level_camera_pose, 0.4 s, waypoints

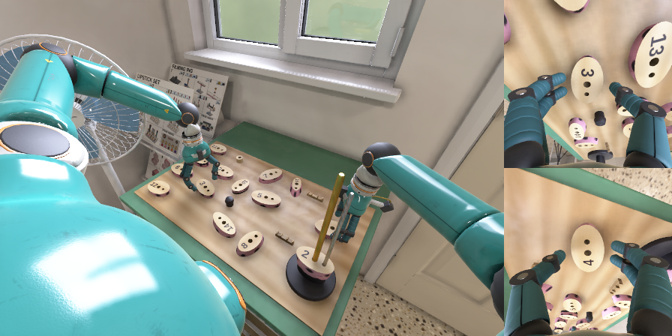R 237 517 392, -14 99 5, -30 0 -95, 67, tips 0 -43 146, 12 41 147, -12 42 147. L -171 519 578, 9 99 -11, 82 -1 57, 64, tips 0 41 145, 12 -40 147, -12 -40 147. Base. Camera 564, -1 63 78, 100 1 0
R559629348486599505470500405067t500500500i500500500m500500500 L457630394509599489582499557064t500500500i500500500m500500500 B500500500

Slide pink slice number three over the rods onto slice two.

R559629348486599504470500405067 L457635394508599489582500557058t500497500i500504500m500504500
